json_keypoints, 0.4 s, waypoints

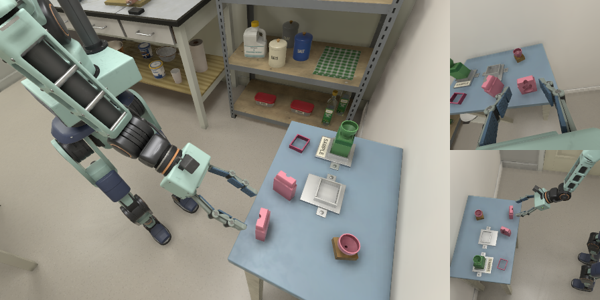R 617 17 100, 75 25 -62, 32 -95 0, 73. Base. Camera 776 -150 594, -46 43 -78, 77 63 -12
{"arm": {"points": [527.4, -13.0, 174.6, 602.1, 60.9, 100.4, 631.7, -26.9, 100.6]}, "base": [0.0, 0.0, 0.000]}

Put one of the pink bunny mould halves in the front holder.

{"arm": {"points": [562.3, -4.2, 123.2, 637.0, 69.7, 48.9, 666.6, -18.0, 49.1]}, "base": [-0.1, 0.3, 0.000]}
